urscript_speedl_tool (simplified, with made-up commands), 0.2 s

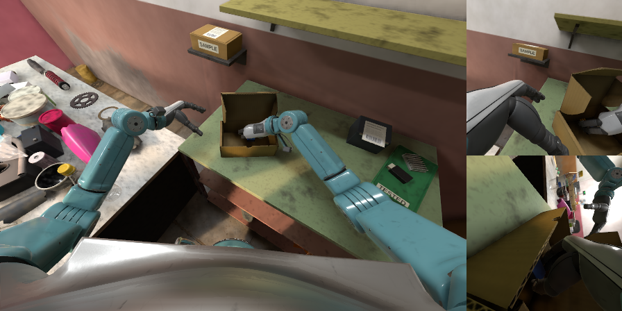R 74 516 435, -2 84 55, -100 0 -4, 31, tips 16 22 125, 21 68 126, 4 67 125. L -118 408 415, 78 62 4, 4 2 -100, 96, tips 15 12 123, 21 -101 126, 4 -106 125. Base. Head 4 57. Camera 1339, 0 84 54, 100 0 0

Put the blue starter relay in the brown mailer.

right: speedl(in_tool([0.000, 0.000, 0.000, 0.00, 0.00, 0.00]), a=5)
right: rq_move(168)
right: set_thumb([0.000, -0.011, 0.000])
right: set_index([0.001, 0.016, 0.001])
right: set_middle([0.000, 0.016, 0.000])
left: speedl(in_tool([0.000, 0.000, 0.000, 0.00, 0.00, 0.00]), a=5)
left: rq_move(0)
left: set_thumb([0.000, 0.000, 0.000])
left: set_index([0.000, 0.000, 0.000])
left: set_middle([0.000, 0.000, 0.000])
set_base([0.000, 0.000, 0.00])
set_head([0.00, 0.00])
